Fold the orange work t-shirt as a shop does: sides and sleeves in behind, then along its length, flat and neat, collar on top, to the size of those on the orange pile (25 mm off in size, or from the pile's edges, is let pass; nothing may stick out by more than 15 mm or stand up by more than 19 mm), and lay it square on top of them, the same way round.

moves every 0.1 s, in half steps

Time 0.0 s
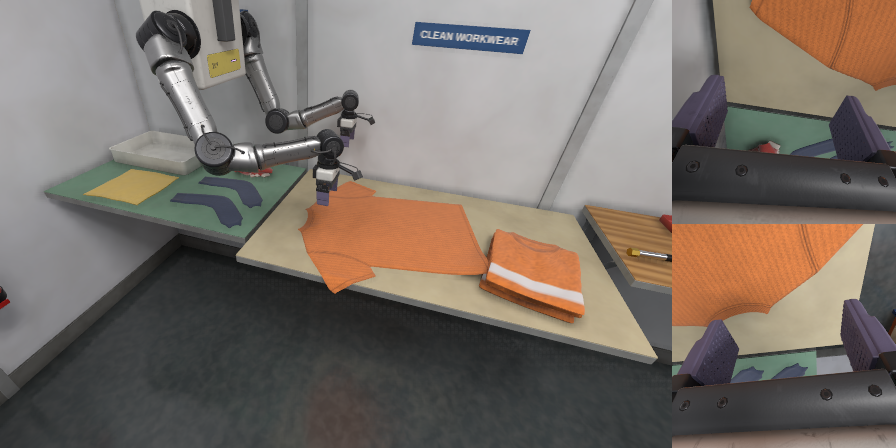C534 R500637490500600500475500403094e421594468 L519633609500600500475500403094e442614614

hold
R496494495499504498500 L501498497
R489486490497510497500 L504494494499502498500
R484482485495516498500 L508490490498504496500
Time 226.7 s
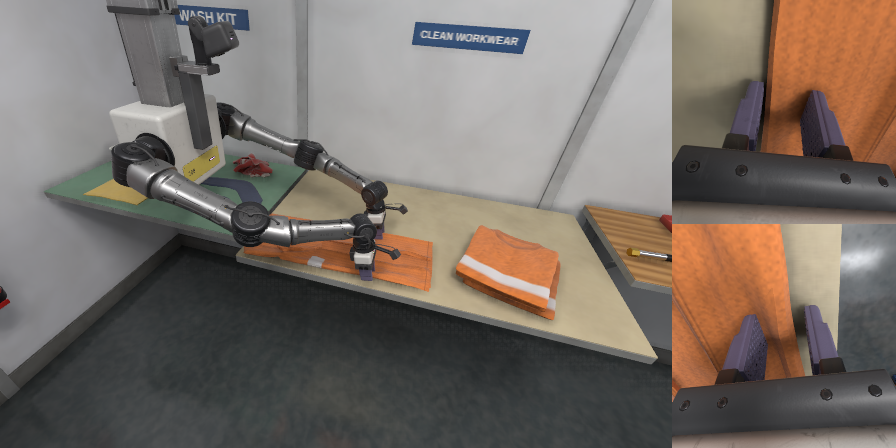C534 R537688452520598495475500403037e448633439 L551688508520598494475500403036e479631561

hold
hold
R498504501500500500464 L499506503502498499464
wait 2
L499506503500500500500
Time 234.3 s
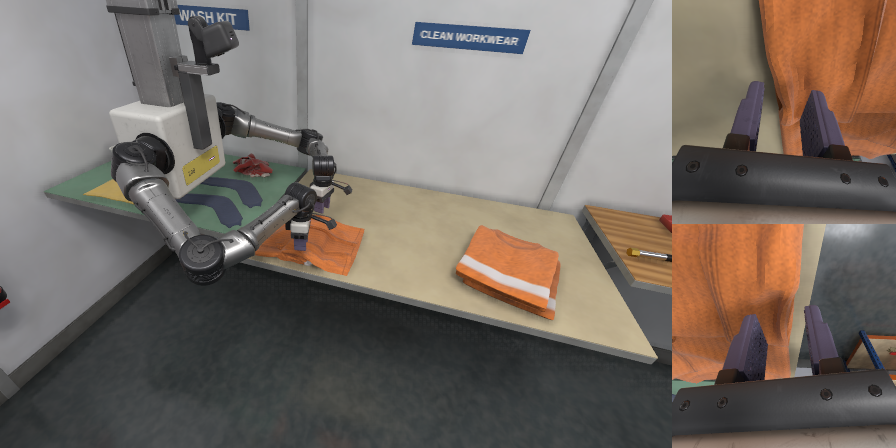C534 R480670465499600500497500400037e426638406 L495670523500600500454500411036e477633602

R531494495500470500500 L530494488500530500500
R533494496500470500500 L530494488500532500500
R535494495500468500500 L532494488500532500500
R535494495500466500500 L534494487500532500500
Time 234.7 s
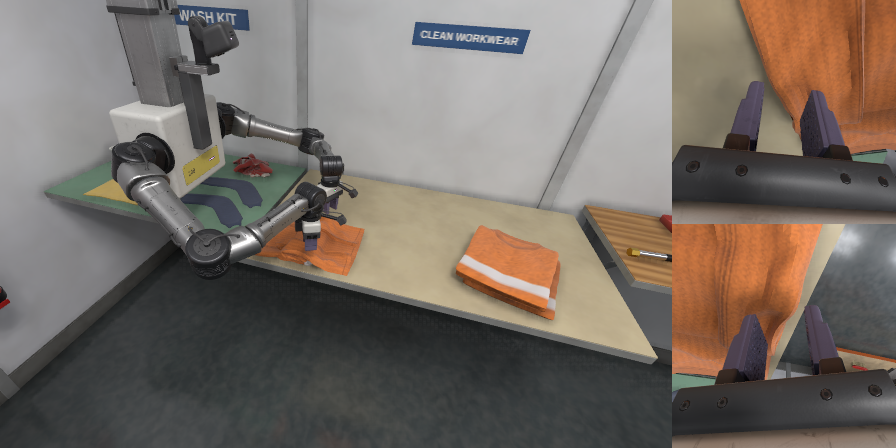C534 R487668464499600500520500402037e429635408 L502668520500600500435500424036e479630598

R535494495499466498500 L534494487499534498500e510480482
R538494496499466498500 L534494487499536498500
R538496496500464500500 L534494489500536500500
R537496494500464500500 L534496489500536500500
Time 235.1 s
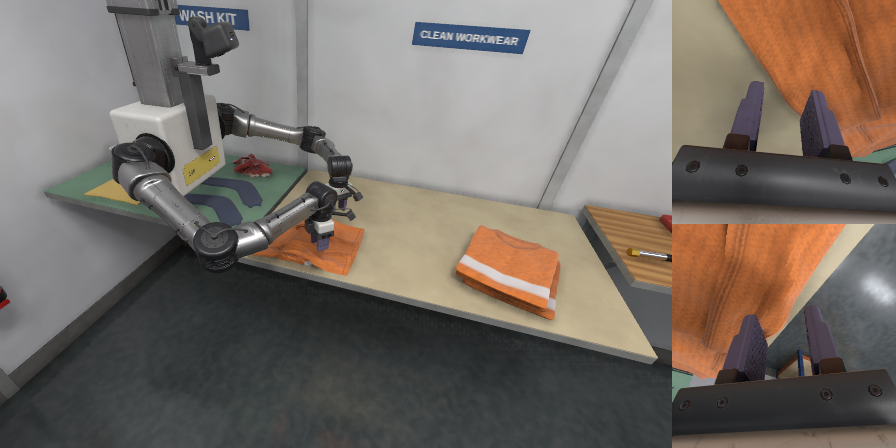C534 R496667463499600500549500413037e433632411 L510667517500600500415500447036e481627594

R535500495502466499500e514482511 L534500487500534500500
R535506495502466499500 L534506487500534500500
R535510495499466498500 L532510488499534498500
R533514496499466498500 L533512489499534498500
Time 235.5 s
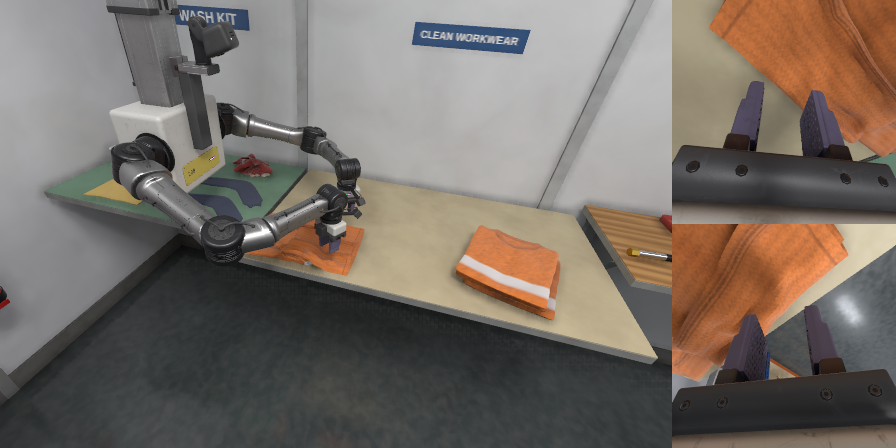C534 R504669462500600500570500428037e437629415 L517669515500600500404500471036e481625589

R531514497500466500500 L531512490500534500500
R531512497500468500500 L528512489500532500500
R531510497500470500500 L528512489500530500500
R529512496499470498500 L528512489500530500500
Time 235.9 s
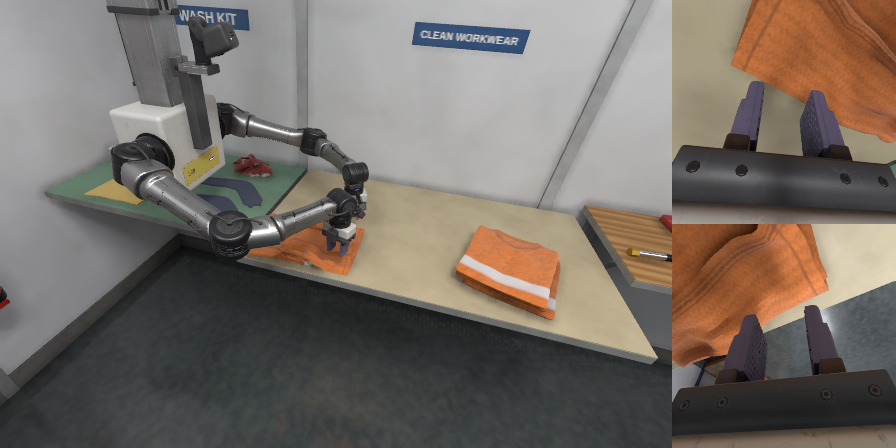C534 R511672461499600500585501447037e440628420 L524671512499600500400499496036e482625583

R527512496499472498500 L527512492499528498500
R525510497500474500500 L523510492499526498500
R523510498500476500500 L523510492502524499500
R521520497500480500500 L521518493502520499500
